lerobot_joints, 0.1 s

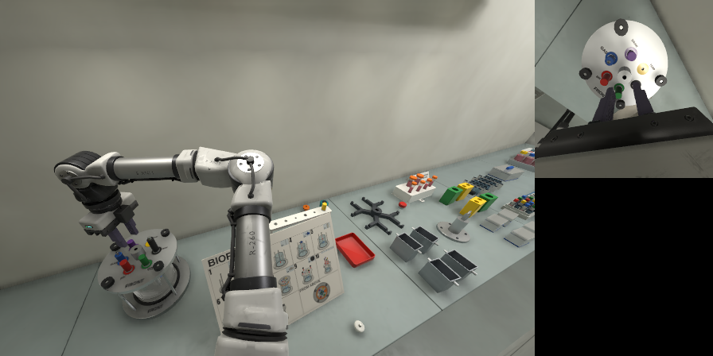R joints 24 109 -88 98 -70 89 10, 697 231 277, 0 1 -100, 90 -44 -1, 32. Torso joints 689. Base. Camera 253 -30 700, 78 -28 -56, -34 -94 0
{"j1.pos": 24.4, "j2.pos": 109.3, "j3.pos": -87.6, "j4.pos": 97.6, "j5.pos": -70.3, "j6.pos": 89.1, "j7.pos": 9.8, "grip.pos": 29, "t1.pos": 689.0, "forward.pos": 0.0, "left.pos": 0.0, "turn_left.pos": 0.0}

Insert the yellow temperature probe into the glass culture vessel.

{"j1.pos": 33.0, "j2.pos": 110.3, "j3.pos": -85.5, "j4.pos": 102.1, "j5.pos": -69.1, "j6.pos": 89.3, "j7.pos": 11.1, "grip.pos": 29, "t1.pos": 689.0, "forward.pos": -0.1, "left.pos": 0.1, "turn_left.pos": 0.0}
